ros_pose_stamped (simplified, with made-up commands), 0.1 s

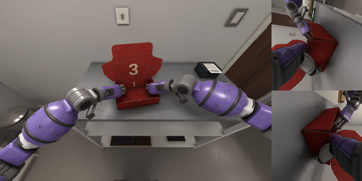R 574 -109 22, 76 0 -65, -12 98 -14, 4, tips 15 39 123, 21 58 124, 4 58 125, -12 57 121. L 528 110 39, 72 6 -69, -18 98 -11, 27, tips 15 -30 123, 20 -74 125, 4 -70 124, -12 -69 121. Base. Head 0 48. Camera 178 0 443, 67 0 -74, 0 -100 0
right_pose: {position: {x: 0.5743, y: -0.1093, z: 0.0222}, orientation: {x: -0.086, y: 0.905, z: -0.038, w: 0.416}}
right_gripper: {position: 0.0039}
right_thumb: {thumb_x: 0.0148, thumb_y: 0.0390, thumb_z: 0.1230}
right_index: {index_x: 0.0208, index_y: 0.0580, index_z: 0.1238}
right_middle: {middle_x: 0.0040, middle_y: 0.0577, middle_z: 0.1249}
right_ring: {ring_x: -0.0117, ring_y: 0.0574, ring_z: 0.1213}
left_pose: {position: {x: 0.5279, y: 0.1098, z: 0.0386}, orientation: {x: -0.106, y: 0.914, z: -0.013, w: 0.392}}
left_gripper: {position: 0.0271}
left_thumb: {thumb_x: 0.0154, thumb_y: -0.0298, thumb_z: 0.1228}
left_index: {index_x: 0.0202, index_y: -0.0743, index_z: 0.1248}
left_middle: {middle_x: 0.0036, middle_y: -0.0696, middle_z: 0.1244}
left_ring: {ring_x: -0.0125, ring_y: -0.0685, ring_z: 0.1214}
base: {forward: 0.0000, left: 0.0000, turn_left: 0.000}
head: {pan: 0.000, tilt: 0.839}

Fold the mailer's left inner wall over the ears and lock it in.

right_pose: {position: {x: 0.5744, y: -0.1095, z: 0.0155}, orientation: {x: -0.087, y: 0.902, z: -0.040, w: 0.420}}
right_gripper: {position: 0.0000}
right_thumb: {thumb_x: 0.0178, thumb_y: 0.0659, thumb_z: 0.1100}
right_index: {index_x: 0.0201, index_y: 0.0461, index_z: 0.1193}
right_middle: {middle_x: 0.0045, middle_y: 0.0505, middle_z: 0.1214}
right_ring: {ring_x: -0.0116, ring_y: 0.0561, ring_z: 0.1209}
left_pose: {position: {x: 0.5288, y: 0.1126, z: 0.0287}, orientation: {x: -0.088, y: 0.914, z: 0.036, w: 0.394}}
left_gripper: {position: 0.0097}
left_thumb: {thumb_x: 0.0154, thumb_y: -0.0338, thumb_z: 0.1223}
left_index: {index_x: 0.0208, index_y: -0.0706, index_z: 0.1246}
left_middle: {middle_x: 0.0037, middle_y: -0.0679, middle_z: 0.1240}
left_ring: {ring_x: -0.0125, ring_y: -0.0680, ring_z: 0.1214}
base: {forward: -0.0001, left: 0.0001, turn_left: 0.000}
